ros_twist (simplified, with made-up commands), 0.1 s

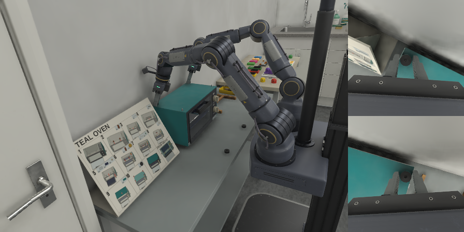R 629 -177 194, 32 12 -94, 36 -93 0, 29. L 628 163 194, 32 12 -94, 36 -93 0, 29. Base. Camera -62 1040 667, 50 -74 -45, -85 -52 -9

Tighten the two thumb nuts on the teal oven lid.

right_twist: {linear: {x: -0.008, y: 0.024, z: -0.004}, angular: {x: -0.01, y: 0.01, z: -0.05}}
right_gripper: {position: 0.029}
left_twist: {linear: {x: 0.009, y: -0.026, z: 0.002}, angular: {x: 0.00, y: 0.00, z: 0.00}}
left_gripper: {position: 0.029}
cmd_vel: {linear: {x: 0.000, y: 0.000}, angular: {z: 0.00}}
